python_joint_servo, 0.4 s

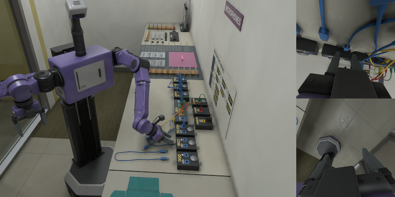R joints 80 98 127 120 -14 -148 86, 346 -429 290, 0 0 -100, 0 -100 0, 94. L joints 104 -8 31 66 -67 -87 -23, 632 156 41, 40 66 -64, -85 52 0, 34. Torso joints 726. Base. Camera 1266 -613 951, -61 58 -54, 69 72 0
right.servo_j([1.396, 1.704, 2.222, 2.094, -0.250, -2.581, 1.500])
right.gripper.move(0.094)
left.servo_j([1.812, -0.135, 0.545, 1.158, -1.162, -1.515, -0.395])
left.gripper.move(0.034)
torso.move(0.726)
base.move(0.000, 0.000, 0.000)

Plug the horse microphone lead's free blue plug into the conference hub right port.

right.servo_j([1.395, 1.703, 2.222, 2.093, -0.249, -2.582, 1.501])
left.servo_j([1.748, -0.143, 0.542, 1.109, -1.195, -1.508, -0.388])
